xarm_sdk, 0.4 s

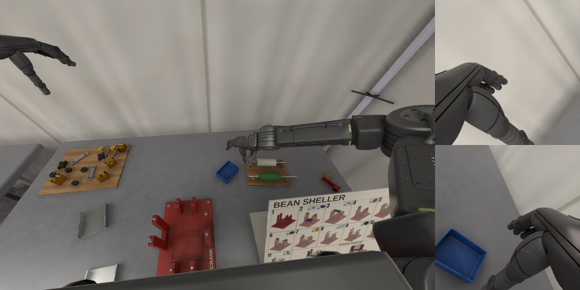R 504 -123 884, 3 2 -100, 76 65 4, 81, tips 13 -10 103, 18 89 104, 3 90 105, -11 90 102, -24 88 86. L 542 361 1229, 27 -10 -96, -90 32 -29, 81, tips 13 10 103, 18 -89 104, 3 -90 105, -11 -90 102, -24 -88 86. Base. Camera 130 -6 1406, 64 -6 -77, -9 -100 0
right.set_servo_cartesian([503.9, -123.5, 884.4, 177.9, 0.3, 130.3])
right.set_gripper_position(850)
right.move_thumb(12.6, -10.4, 103.3)
right.move_index(17.7, 89.1, 104.2)
right.move_middle(3.3, 89.7, 105.3)
right.move_ring(-10.5, 90.0, 102.1)
right.move_little(-23.7, 87.9, 85.7)
left.set_servo_cartesian([542.3, 361.2, 1229.1, -163.1, 0.0, -109.6])
left.set_gripper_position(850)
left.move_thumb(12.7, 10.3, 103.3)
left.move_index(17.7, -89.0, 104.3)
left.move_middle(3.3, -89.5, 105.2)
left.move_ring(-10.6, -90.1, 102.1)
left.move_little(-23.6, -87.9, 85.7)
base.move(0.0, 0.0, 0.0)

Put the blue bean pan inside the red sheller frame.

right.set_servo_cartesian([497.2, -86.5, 831.7, 180.0, -0.1, 133.6])
right.move_thumb(12.5, -10.3, 103.3)
right.move_index(17.8, 89.0, 104.3)
right.move_middle(3.3, 89.6, 105.3)
right.move_ring(-10.6, 89.9, 102.2)
right.move_little(-23.7, 87.8, 85.8)
left.set_servo_cartesian([542.4, 361.7, 1228.9, -163.1, -0.1, -109.6])
base.move(-0.2, 0.0, 0.0)
